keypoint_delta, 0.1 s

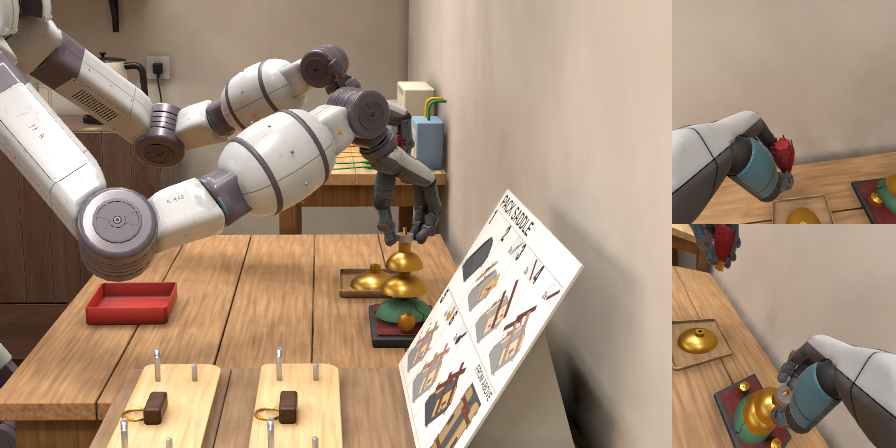R 121 410 1777, -1 100 1, 86 1 51, 37, tips 22 30 153, 33 89 154, 9 86 154. L 114 335 2083, 9 91 -40, -98 1 -21, 0, tips 22 -44 152, 24 -74 154, 9 -56 78. Base. Camera 590, 0 22 98, 100 0 0

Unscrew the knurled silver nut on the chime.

R499500502504500523501500472t500505500i500495500m500496500 L500501500505499502496499500t503481493i503520492m500500500 B500500500
